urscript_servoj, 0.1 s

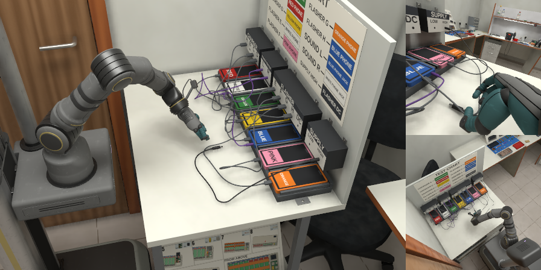R joints 24 38 57 119 90 -76 4, 490 53 857, 55 1 -83, 3 -100 0, 11, tips 14 23 90, 14 56 92, 6 37 62. Torso joints 485. Base. Camera 256 -980 1760, 16 74 -65, 98 -22 -1
servoj([0.4213, 0.6713, 0.9988, 2.0845, 1.5669, -1.3348, 0.0615])
rq_move(220)
set_thumb([0.014, 0.023, 0.090])
set_index([0.014, 0.056, 0.092])
set_middle([0.006, 0.037, 0.062])
set_torso([0.485])
set_base([0.000, 0.000, 0.0000])

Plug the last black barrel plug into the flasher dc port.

servoj([0.3636, 0.7364, 0.9509, 2.0836, 1.5308, -1.3454, 0.1246])
rq_move(219)
set_base([0.000, 0.000, 0.0001])
